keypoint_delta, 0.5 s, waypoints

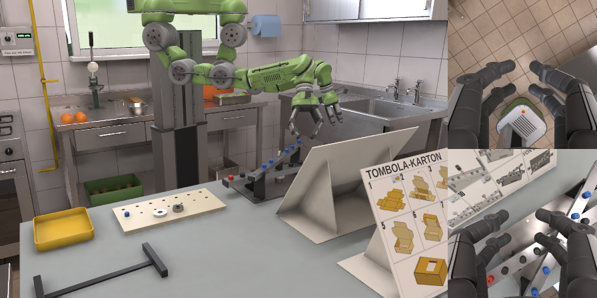R 282 349 1236, -2 87 -50, -100 0 4, 34, tips 18 -25 147, 18 25 147, -18 25 146, -18 -24 147. L 527 415 1699, 34 94 -4, -8 -1 -100, 17, tips 18 16 146, 18 -17 147, -18 -16 147, -18 17 147. Base. Camera 554, 0 31 95, 100 1 0

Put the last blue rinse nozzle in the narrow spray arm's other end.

R415504410501500498492500503t500500500i500500500m500500500r500500500 L500500500501500504500500495t500500500i500500500m500499500r500500500 B500500500
